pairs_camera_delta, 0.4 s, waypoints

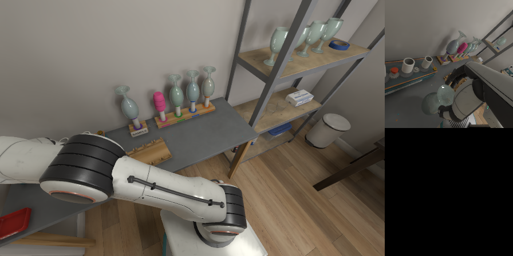R -530 148 581, 1 64 77, 57 -64 52, 68, tips 22 21 176, 34 110 178, 9 111 178, -14 57 84, -30 57 76. Base. Camera 763, 0 -65 -76

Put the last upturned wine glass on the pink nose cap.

position x=-1 y=-3 z=-4 rotation rx=+0.0 ry=+0.1 rz=+0.0 grip=-15 thumb thumb_x=+1 thumb_y=+24 thumb_z=-4 index index_x=-1 index_y=-13 index_z=-2 middle middle_x=+0 middle_y=-13 middle_z=-3 ring ring_x=-1 ring_y=+1 ring_z=-3 little little_x=+0 little_y=+1 little_z=-3 | base forward=+0 left=+0 turn_left=+0.0
